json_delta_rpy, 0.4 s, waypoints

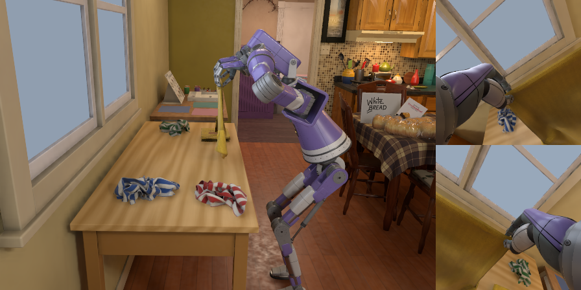R 436 -142 1217, 36 0 -93, 93 0 36, 0, tips 16 44 121, 21 59 125, 4 58 124, -13 55 122. L 435 138 1217, 36 0 -93, -93 0 -36, 1, tips 16 -42 122, 21 -58 125, 4 -58 124, -12 -54 122. Base. Camera 487 1797 1450, -2 -95 -30, -100 2 2

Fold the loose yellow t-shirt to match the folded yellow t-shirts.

{"right": {"position": {"x": 39.8, "y": 0.7, "z": -46.2}, "rotation": {"roll": 0.2, "pitch": 1.7, "yaw": 0.5}, "thumb": {"thumb_x": 0.4, "thumb_y": 7.6, "thumb_z": -3.2}, "index": {"index_x": -0.4, "index_y": -7.8, "index_z": -2.9}, "middle": {"middle_x": 0.2, "middle_y": -1.0, "middle_z": -0.1}, "ring": {"ring_x": 0.0, "ring_y": -0.1, "ring_z": 0.0}}, "left": {"position": {"x": 42.7, "y": 0.0, "z": -46.0}, "rotation": {"roll": 0.1, "pitch": 1.8, "yaw": 0.0}, "grip": 0.00, "thumb": {"thumb_x": 0.8, "thumb_y": -9.8, "thumb_z": -4.0}, "index": {"index_x": -0.5, "index_y": 8.6, "index_z": -3.3}, "middle": {"middle_x": 0.2, "middle_y": 2.4, "middle_z": -1.0}, "ring": {"ring_x": 0.0, "ring_y": -0.6, "ring_z": 0.0}}}
